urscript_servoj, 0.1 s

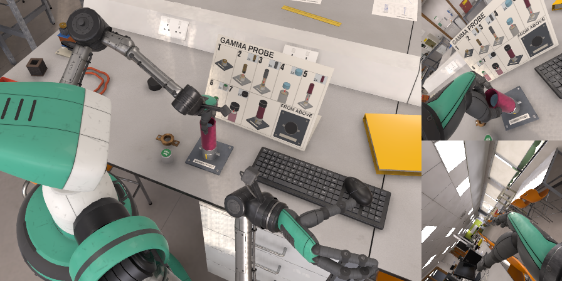R joints 30 43 1 139 134 102 -58, 391 -455 438, 83 -54 17, -56 -82 10, 96, tips 15 -12 123, 21 106 124, 4 106 125, -13 107 122, -28 104 102. L joints 135 31 -120 119 84 -84 116, 449 105 170, -1 -1 -100, -82 -57 1, 28, tips 16 -16 125, 16 -74 125, 6 -43 69, -10 -40 61, -21 -40 56. Torso joints 293. Base. Camera 52 -539 1019, 33 53 -78, 83 -56 -4
servoj([0.5191, 0.7462, 0.0146, 2.4336, 2.3434, 1.7736, -1.0168]) # right
rq_move(0) # right
set_thumb([0.015, -0.012, 0.123]) # right
set_index([0.021, 0.106, 0.124]) # right
set_middle([0.004, 0.106, 0.125]) # right
set_ring([-0.013, 0.107, 0.122]) # right
set_little([-0.028, 0.104, 0.102]) # right
servoj([2.3568, 0.5491, -2.0926, 2.0738, 1.4623, -1.4660, 2.0302]) # left
rq_move(182) # left
set_thumb([0.016, -0.016, 0.125]) # left
set_index([0.016, -0.074, 0.125]) # left
set_middle([0.006, -0.043, 0.069]) # left
set_ring([-0.010, -0.040, 0.061]) # left
set_little([-0.021, -0.040, 0.056]) # left
set_torso([0.293])
set_base([0.000, 0.000, 0.0000])

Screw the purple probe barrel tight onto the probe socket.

servoj([0.5217, 0.7459, 0.0115, 2.4326, 2.3419, 1.7754, -1.0177]) # right
servoj([2.3704, 0.7365, -2.1093, 2.1876, 1.3243, -1.2323, 1.6207]) # left
rq_move(221) # left
set_thumb([0.017, -0.047, 0.117]) # left
set_index([0.019, -0.046, 0.117]) # left
set_middle([0.006, -0.043, 0.067]) # left
set_ring([-0.010, -0.040, 0.059]) # left
set_little([-0.021, -0.040, 0.054]) # left
set_base([0.000, 0.000, 0.0001])
